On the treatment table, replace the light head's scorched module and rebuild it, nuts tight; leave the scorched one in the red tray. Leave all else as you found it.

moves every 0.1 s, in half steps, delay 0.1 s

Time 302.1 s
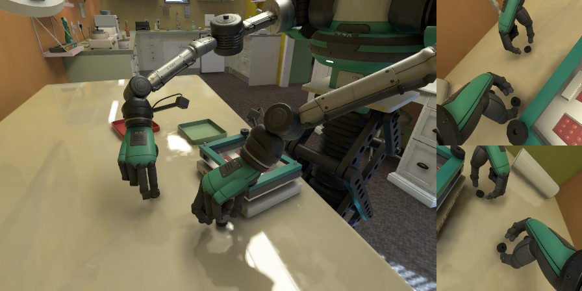C528 R462586362500600500517500401035t515522625i523572625m507571625r490540566l479539560e508510443 L502584336500600500598500522035t515478624i524428625m507428625r490459566l479460559e596492324

R502516501 L500514503
R500512500 L502510501
R500508500 L500506500
R502506501 L500504500
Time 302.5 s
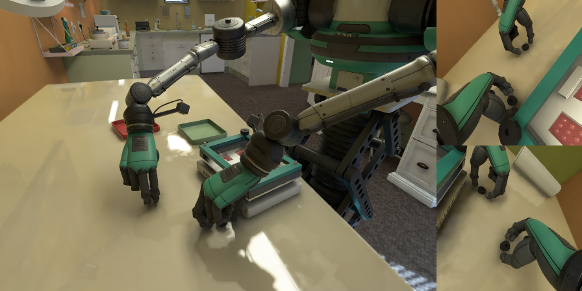C528 R462590362500600500517500401035t515522625i523572625m507571625r490540566l479539560e509512441 L502587337500600500598500522035t515478624i524428625m507428625r490459566l479460559e596494324

hold
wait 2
Rt500505500i500495500m500495500 Lt500496500i500505500m500505500
Ri500490500 Lt500490500i500510500m500511500
Rt500505500i500495500m500495500 Lt501497500i500501500m500501500
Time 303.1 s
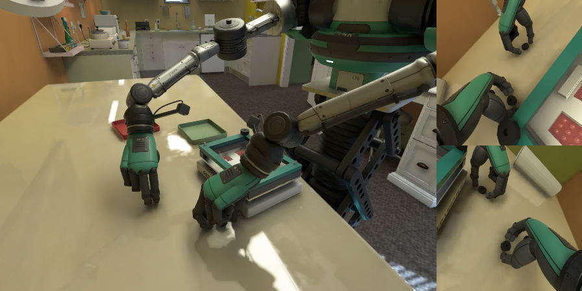C528 R462590362500600500517500401034t515522625i523571625m507571625r490540566l479539560e510513441 L502587337500600500598500522033t515478624i524429625m507429625r490459566l479460559e596495324

Rt500506500i500495500m500495500 Lt501489498i499504499m499504498r500500498l500500499
Rt500506500i500497500m500495500 Lt500500501i500503500m500503500r500501500l500500501
R501502498t500506500 Lt500499501i500504501m500504501
Rt501507498i500498499m499498499 Lt500502501i500499500m500498501r500500501
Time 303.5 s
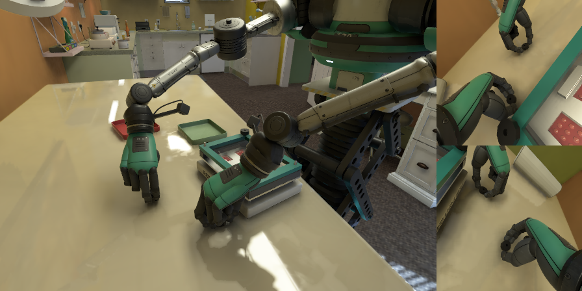C528 R462590362500600500517500401022t515526625i524563626m507564625r490540566l479539560e510513441 L502587337500600500598500522020t515470623i523434625m506435624r490460565l478461558e596495324

Rt502516495i499493497m499495497r500501498l500500498 Lt501489497i499502499m500501499r500499499l501500499
Rt503523492i498489496m499491496r500500497l501500497 Lt502480493i499506497m499506496r500500497l501500497
Rt502522492i498488496m500491496 Lt502477491i499511496m499510495r500500497
Rt502522492i498486495r500500497l501501497 L500498500t502481493i499513496r500500497l501500497
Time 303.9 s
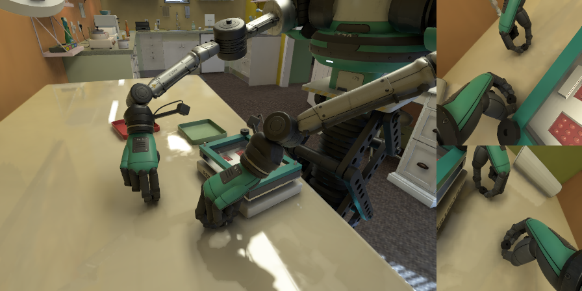C528 R462590362500600500517500402017t515531624i524564625m506560624r490541564l479539558e510513441 L502587337500600500598500522017t515468623i523435625m506435625r490460565l479460558e596495324

Rt502519494i498486496m500494498r500500497 L500494500t502481493i498515495m500511496r500500497
R500498500t501515496i498488497m500496499l500500498 L502486501500498500500i498515496l500500498
R500496500r500500497l500500498 L503476500500490500500t502480493i498514496m500510497r500500497l500500498
R500486503m500497499l500500498 L504460501500476500500m500509497l500500498
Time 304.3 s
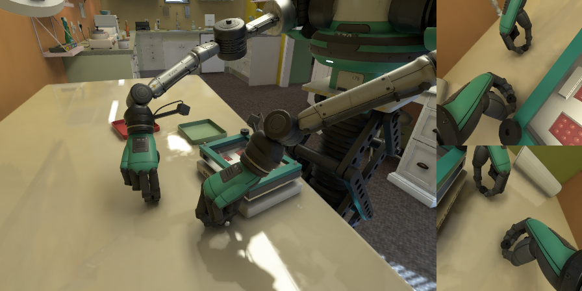C528 R462590362500600500517500402015t515531624i524563625m506559624r490540561l479540555e510513441 L502586337500600500598500522016t515467623i524436625m506437624r490460561l479460555e596494324

R502474504500498500500t502513496i498491497m500497499r500501497l500501498 L507444505499462502500
R504458505500496500500t502510497i498492497m500498499l500501498 L512434511499446502500t503479492r500499498l500499498
R507444505500494500500t502508498i498493498m500499500 L520428514498430499500e491470506
R512432511500486500500i498492498r499501499l500501498 L531430519500416497500e478468514
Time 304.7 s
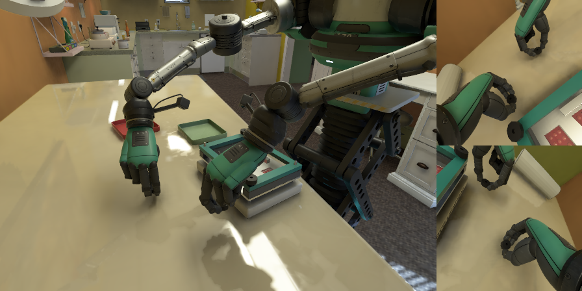C528 R463585363500600500519500402016t514531624i524564626m506559624r490541558l479541552e506509445 L504575338499600500588501548016t515468623i524436625m506437624r490460559l479460553e598491323

R519426518500476500500t501510497i498491497m500499499 L543440525500406497500r500499498l500499499e465476522
R528432527500464500500t501511497i499490497m500498499 L556456535498400499500e460486526
R538442536501450498500t501512497i499489497r500501499 L568468543498398499500
R550454547501434498500t502517495i498488496m500496498 L576480548500398497500r499498499l500499499
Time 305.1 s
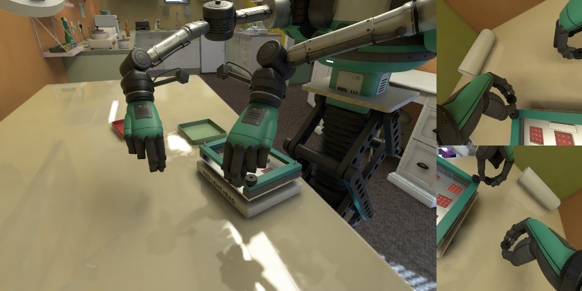C528 R466570366499600500535500406016t515530624i524563625m506559624r490542557l478542551e501500454 L513562343499600500539500592016t515467623i524436625m506437624r490459556l478459552e592485326

R560468554501418498500t503519494i497487496m500495498r500501499 L582492550500398497500e463502528
R566482559501406498500i497486495m500494498 L584496551500396497500e460472536
R567488561501398498500t503517495m500495499e502488490 L583496548501396496500e466448538
R560494557503394500500t502517495m500496499 L575496543501396496500e481464523
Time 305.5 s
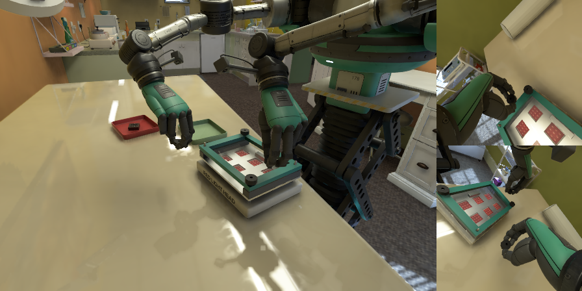C528 R478563377499600500580500440015t515531624i524563626m506559624r490543556l478542551e499497457 L530560354499600500465500594016t515467623i524436625m506437624r490457556l478458551e585484332

R551496546503394500500t502516496i498489497m500497499 L562496536500394497500e491480513
R539498532503394500500t502514496m500498499 L548500529501394498500e504494498
R525498520503392500500t501512496i499490497m500499499 L532500520501394498500e516506484
R515500510503392500500t501509498i499491498m501500500 L521502512504394498500e526516474
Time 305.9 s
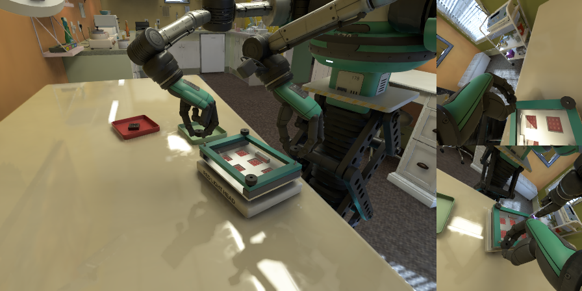C528 R489562387499600499599501514015t515531624i524564626m506559624r490543556l478542550e501495451 L543559363499600499410500543016t515467623i524436625m506437624r490457556l478458551e583478335

R507500505503392500500t501506499i499492498 L510500507503394500500
R503498500503392500500m501500500l500500501 L502500504500394500500
R503500500503392500500t501506499i499494498r500500501 L500502503501394498500e553524459
R502500501502392501500t501505498m500501500r500500502l501499502 L502500501502394501500
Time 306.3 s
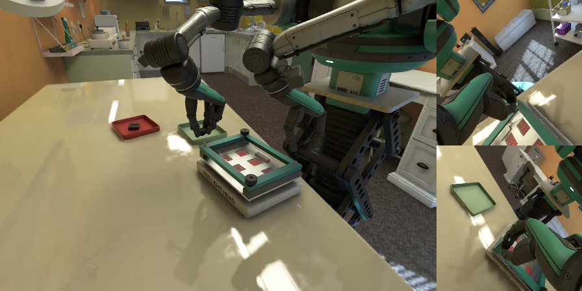C528 R491561388500600499560501580017t515530625i524563626m507560625r490543556l478542551e506493441 L545559364500600499405500468016t515467623i524436625m506437624r490457556l478458551e589481329

R500500500502392501500t501504499i499495499r500499503l501499502 L502500501502394501500
R502500501502394501500i499496499m500502501r500499503l501499503 L500500503502394501500
R502500501502394501500t501506499i498493498m500499500 L500500503502394501500t504479492i497514495
R502500501503394500500t502511497i498491497m500497499l500500501 L500500503500394503500e591488471
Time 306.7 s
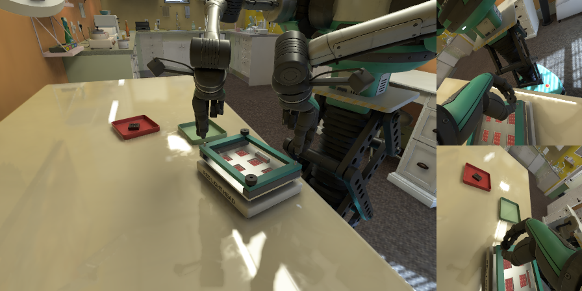C528 R491562388500600499484500599018t515529625i524563626m506561625r490542559l479541553e506487441 L545559364500600500455500411016t515467623i524436625m506437624r490457556l478458551e604484320

R502500501501394498500r500501498l500500499 L499500502500392503500
R502500501500396500500i499492498l500501498e483458552 L499498502500396503500
R502500501500396500500r500501497 L499498504502404501500
R502498501500394500500t501511497i499491497l500501498 L499498504502418501500e557492496
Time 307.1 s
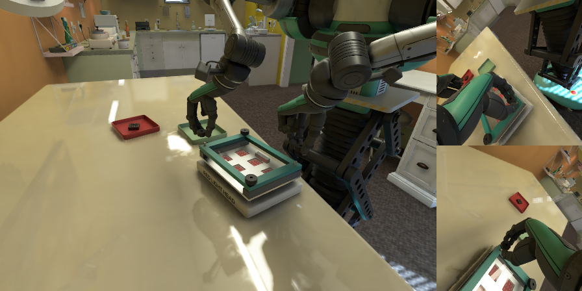C528 R491562388500600500418500558017t515529624i524563626m507560625r490542558l478541553e502478450 L545559364500600499531499405016t516468623i523436625m506438624r490457556l478458551e622481315

R502498501500394500500 L499498502500434500500e544504497
R502500501500398500500 L499498502500452500500
R502502501501406498500 L499498502500470500500e518496498
R502498501498418499500e490508581 L499498502500484500500
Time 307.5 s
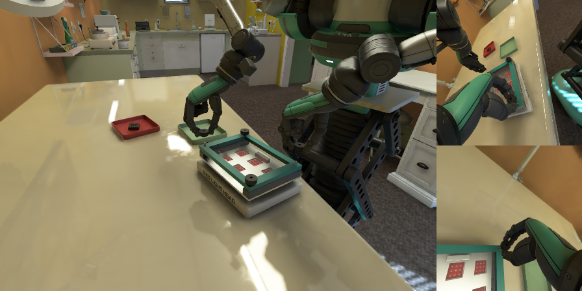C528 R491562388500600500401500483017t514530624i525562626m507560625r490543557l478542551e499473466 L545559364500600500573500432016t516468623i523436625m506438624r490457556l478458551e632479315

R500498500498434499500t503512497m500497499r500501499e492520568
R500500500498452499500i498491497e494524550
R498500499498470499500e496522534 Lt502479492
R498500499500484500500t502510498i498492498m500498500
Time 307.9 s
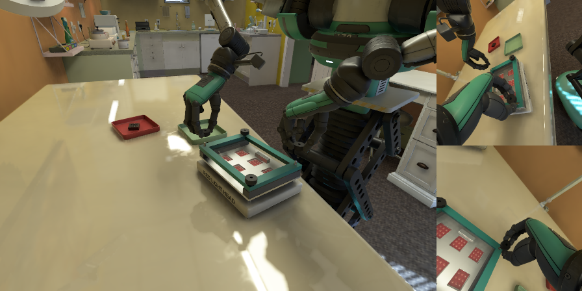C528 R491562388500600500422500437017t515530624i525562626m507560625r490543556l478542551e498475480 L545559365500600500578500437016t516468623i523436625m506438624r490457556l478458551e632479315

R498498499t501508498i498493498m500499500
hold
Rt501507498i499494498m500500499r500499501
Rt501506499i499495499l501499501
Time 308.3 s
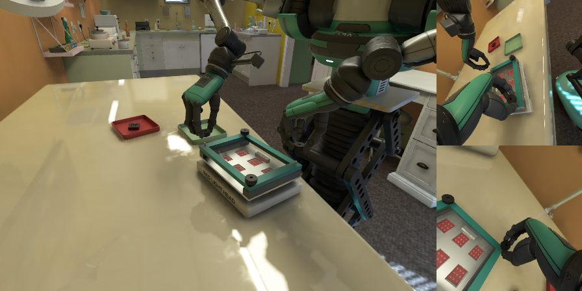C528 R491562388500600501427500432017t515529625i524563626m507560625r490543556l478542551e497477482 L545559364500600500578500437016t516468623i523436625m506438624r490457556l478458551e632479315

Rr500499502l501499502
Rt501509498i499493498m500499500
Ri499492497m500498500r499500500l500501500
Rt501508498
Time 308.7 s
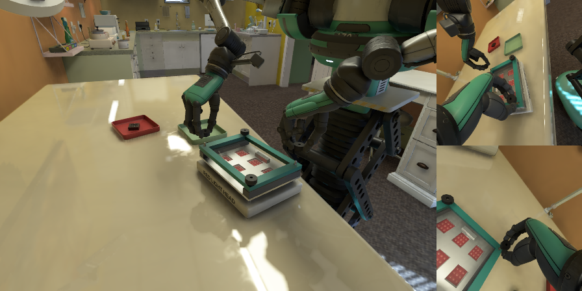C528 R491562388500600500427500432018t515529625i524563626m507561625r490542558l479541553e497477482 L545559364500600500578500437016t516468623i523436625m506438624r490457556l478458551e632479315

Rt501507498i499494498m500499500l500500499 L500500500t501480493
R499504502 L501504498
R499510502l501499501 L500510497
R500514503t502508498i499493498 L500516497
